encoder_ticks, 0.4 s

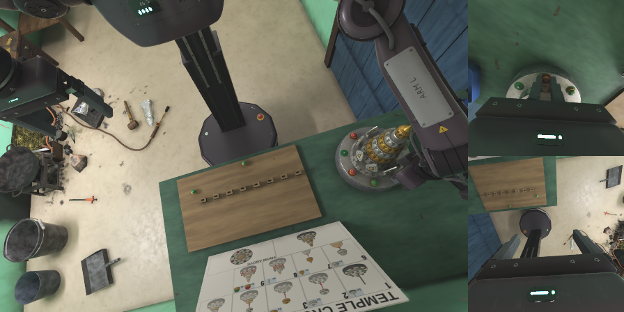R joints 159 45 -125 125 -81 46 159, 363 -200 456, 0 0 -100, 0 -100 0, 110. L joints 74 28 -125 18 -62 34 -66, 574 466 61, -5 -2 -100, 36 -93 0, 17. Torso joints 872. Base. Camera 640 101 778, -35 -10 -93, 23 95 -19
3852,2562,622,3475,1131,2574,3858,110,2893,2365,627,2257,1344,2437,1293,17,872,0,0,2048

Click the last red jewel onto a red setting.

3847,2557,621,3468,1133,2574,3857,110,2871,2335,551,2215,1392,2514,1337,0,872,0,0,2048
